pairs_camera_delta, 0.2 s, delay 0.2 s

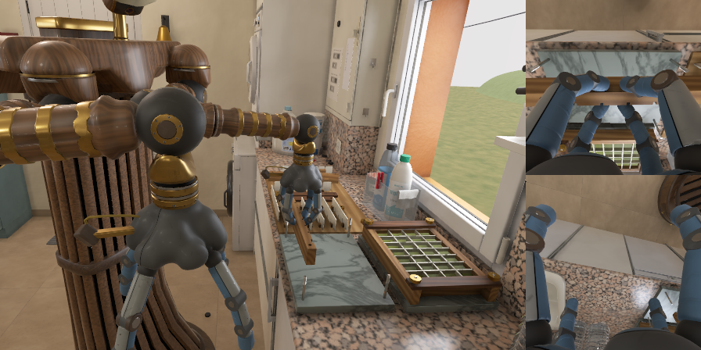R -121 200 514, -4 93 35, 45 -30 84, 195, tips 0 -110 179, 109 0 179, 0 109 179, -109 0 179. L 110 132 1081, -4 93 36, -76 -26 59, 33, tips 0 27 178, 24 2 178, -2 -25 178, -25 -2 178. Base. Camera 697, 4 -93 -35

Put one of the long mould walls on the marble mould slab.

R: position x=+1 y=+0 z=+1 rotation rx=-0.1 ry=+0.0 rz=+0.0 | L: position x=-4 y=+10 z=-5 rotation rx=-0.4 ry=+0.0 rz=+0.3 grip=-15 thumb thumb_x=+0 thumb_y=-8 thumb_z=-3 index index_x=-12 index_y=-10 index_z=-6 middle middle_x=+10 middle_y=+12 middle_z=-6 ring ring_x=+11 ring_y=+10 ring_z=-5 | base forward=+0 left=+0 turn_left=+0.0
